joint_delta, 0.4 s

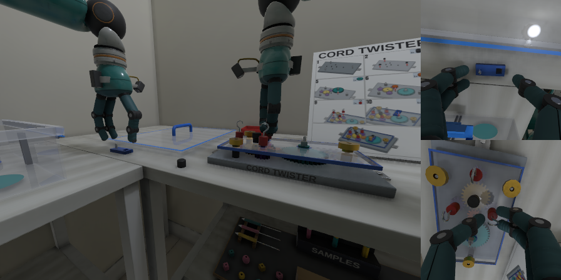R joints 140 29 -92 79 109 -81 64, 511 83 66, 3 0 -100, 98 22 3, 16, tips 0 -17 146, 12 16 146, -12 16 146. L joints 96 119 -65 128 -74 79 -53, 377 397 44, -1 0 -100, 5 -100 0, 65, tips 0 41 146, 12 -40 147, -12 -40 147. Torso joints 309. Base. Head 28 12. Camera 169 44 104, 86 46 -21, 47 -88 0

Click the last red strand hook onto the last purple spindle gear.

R501506503496502494493499t500500500i500500500m500500500 L500500500500500500500501t500500500i500500500m500500500 B500500500
